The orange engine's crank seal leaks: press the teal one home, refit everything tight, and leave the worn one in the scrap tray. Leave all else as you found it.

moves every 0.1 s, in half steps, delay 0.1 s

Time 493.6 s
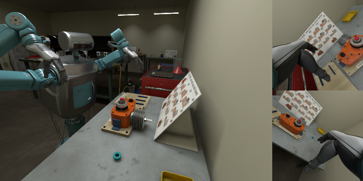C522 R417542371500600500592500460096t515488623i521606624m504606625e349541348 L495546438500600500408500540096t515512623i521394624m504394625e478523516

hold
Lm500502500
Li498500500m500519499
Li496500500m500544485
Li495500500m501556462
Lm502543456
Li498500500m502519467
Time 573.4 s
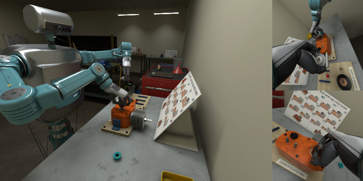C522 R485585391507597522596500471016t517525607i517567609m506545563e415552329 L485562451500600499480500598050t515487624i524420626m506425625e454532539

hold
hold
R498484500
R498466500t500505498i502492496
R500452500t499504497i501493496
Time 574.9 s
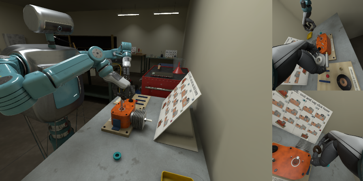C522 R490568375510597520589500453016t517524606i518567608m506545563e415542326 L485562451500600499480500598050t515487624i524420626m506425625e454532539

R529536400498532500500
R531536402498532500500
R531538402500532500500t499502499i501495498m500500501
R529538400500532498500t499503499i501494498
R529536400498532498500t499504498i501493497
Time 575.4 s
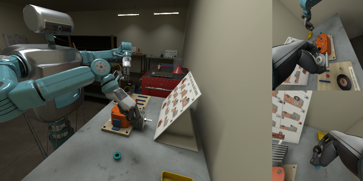C522 R499578348515597517571501430016t517524607i517567608m506545563e410545322 L485562451500600499480500598050t515487624i524420626m506425625e454532539

R531534402498532498500t500505498i502492497
R531536404500532500500t500506497i502491496m500500499
R531536404500530500500i502490496
R531536404498530498500
R529532414498528498500t500506497
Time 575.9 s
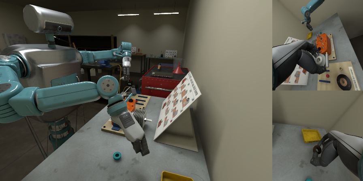C522 R507588321519598511548501412016t517525607i518567608m506545563e412547324 L485562451500600500480500598050t515487624i524420626m506425625e454532539

R526528425498526498500
R520520441498520498500
R515514458500514498500
R510508479
R503502494498502500500
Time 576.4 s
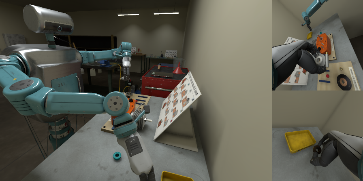C522 R512594304521597508531501405016t517525606i518567608m506545562e420547333 L485562451500600500480500598050t515487624i524420626m506425625e455532539

Rt500505498i501492497
Rt499502499i500494498
Rt499501499i500495498
Rm500500501 Lt499489499i498506499m501504499
B504501500
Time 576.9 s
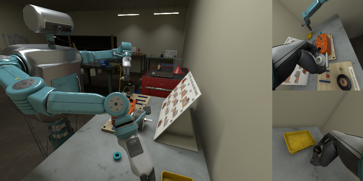C522 R512594304521598507530500405016t517525607i517567608m506545563e421546335 L485562451500600499480500598050t515487624i524419626m506425625e454532539

B516501500
B532501500
B544502500
B547502500
B542502500
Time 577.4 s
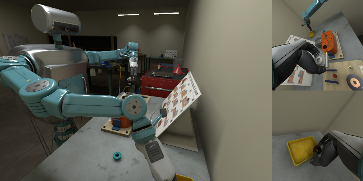C522 R527594300521598507530500405016t517525607i517567608m506545563e433547332 L500562447500600500479500598050t514487624i523420625m507425625e466532536

B529501500
hold
hold
hold
Lt502489499
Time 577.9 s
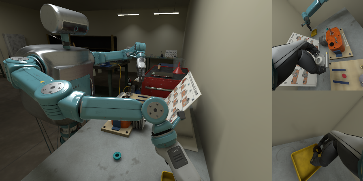C522 R536593298521597507530500405016t517525607i517567608m506545563e446546328 L509562445500600499480500598050t514487624i523420625m507425625e479532532

hold
hold
hold
hold
hold
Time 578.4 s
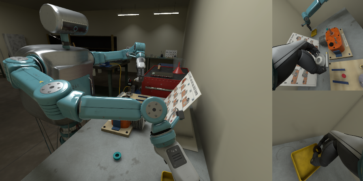C522 R536594298521597507530500405016t517525607i517567608m506545563e445546329 L509562445500600499480500598050t515487624i523420625m507425625e479532533

hold
hold
R498520502500496500500
R498540502500494500500
R498550502
R498550502500498500500
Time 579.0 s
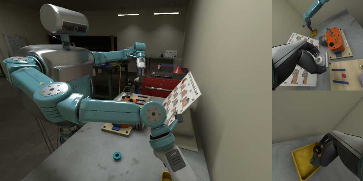C522 R536598298521598507533500405016t517525607i517567608m506545563e444549328 L509562445500600499480500598050t515487624i523420625m507425625e479532533

R498548502
R498546500
R500536498
R500526500
R500512500
